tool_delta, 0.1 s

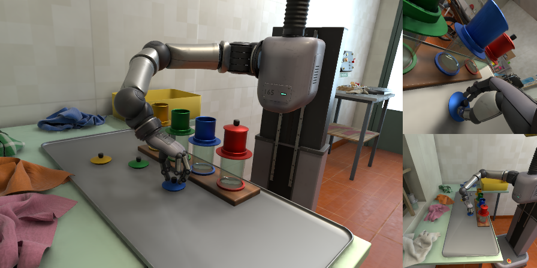R -48 295 583, 6 100 -2, 95 -6 -30, 20, tips 13 23 105, 20 55 105, 5 56 105, -8 34 55. Base. Camera 327, 2 30 95, 100 -6 0

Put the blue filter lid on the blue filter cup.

R500500501500500500493t500504500i500495500m500496500r500500500 B500500500
